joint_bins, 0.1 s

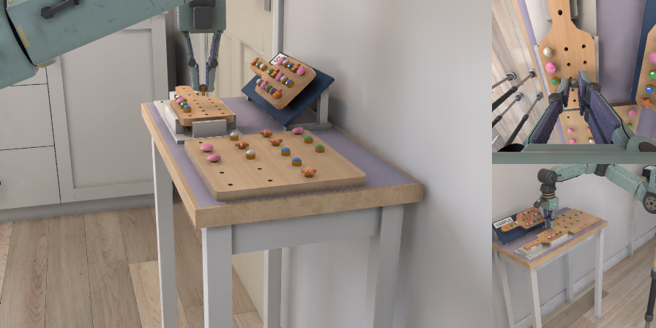R joints 1 109 -89 92 -70 91 6, 590 388 76, 0 -1 -100, 100 -9 0, 12. Torso joints 544. Camera 412 -730 317, 21 92 -34, 97 -23 0

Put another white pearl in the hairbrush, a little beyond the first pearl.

115 127 125 114 127 129 127 0 128
